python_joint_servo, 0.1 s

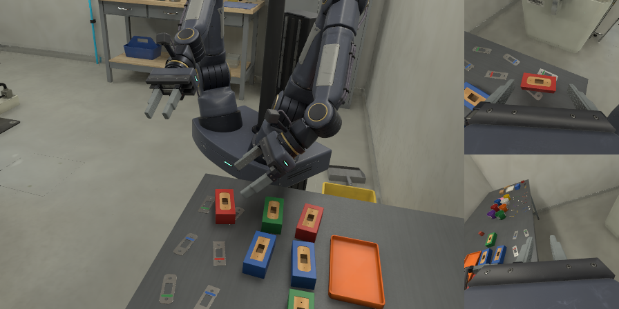R joints -68 33 -25 100 100 -8 94, 483 184 232, 72 53 -45, 52 -84 -16, 34. L joints 42 -6 -7 128 49 48 60, 351 335 92, 63 -40 -67, -53 -85 0, 110. Torso joints 442. Camera 857 903 578, -55 -67 -49, -79 61 5
right.servo_j([-1.194, 0.575, -0.433, 1.740, 1.741, -0.147, 1.639])
right.gripper.move(0.034)
left.servo_j([0.734, -0.102, -0.118, 2.240, 0.860, 0.830, 1.056])
left.gripper.move(0.110)
torso.move(0.442)

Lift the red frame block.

right.servo_j([-1.185, 0.679, -0.323, 1.714, 1.891, -0.350, 1.546])
left.servo_j([0.707, -0.012, -0.091, 2.209, 0.872, 0.784, 1.032])
